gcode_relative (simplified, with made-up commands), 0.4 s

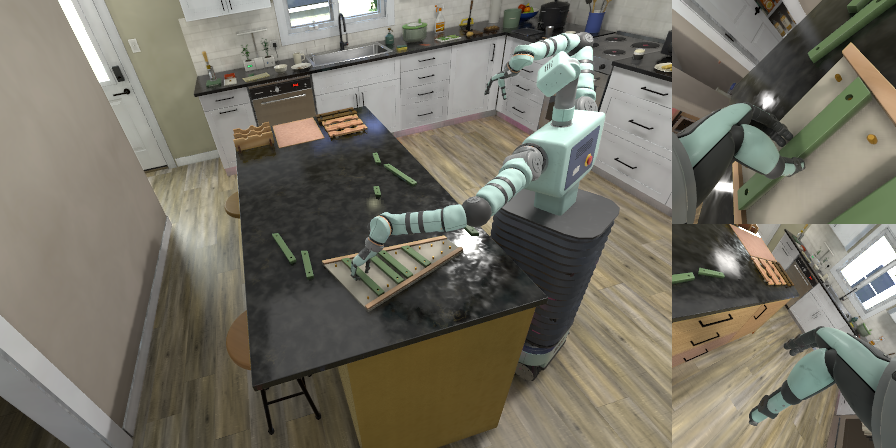R 378 -155 342, 0 0 -100, 98 -20 0, 81, tips 13 -10 103, 18 89 104, 3 90 105. L 261 814 31, 2 -1 -100, -13 -99 1, 27, tips 13 -18 105, 18 -58 106, 4 -58 105. Base. Camera -456 1397 976, 65 -46 -61, -65 -75 -12

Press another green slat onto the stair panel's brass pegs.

T2 G91 G1 X16.4 Y-17.9 Z27.6 A0.0 B0.0 C0.0 S42.7
T2 M100 (thumb) 0.0 3.3 -0.5
T2 M100 (index) 0.0 -4.1 -0.2
T2 M100 (middle) 0.0 -4.2 0.0
